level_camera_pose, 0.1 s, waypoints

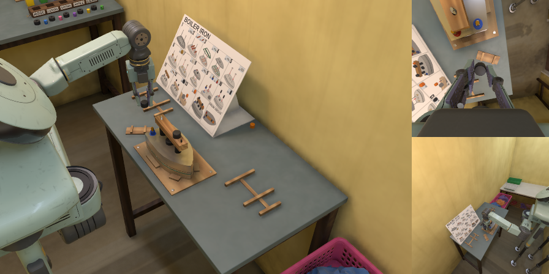R -206 872 1163, 0 100 1, -96 0 -28, 25. Base. Camera 1023, 0 67 75, 100 0 0
R449718541500600501404500472025 B500500500

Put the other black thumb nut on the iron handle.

R457710530499600500428500430021 B500499500
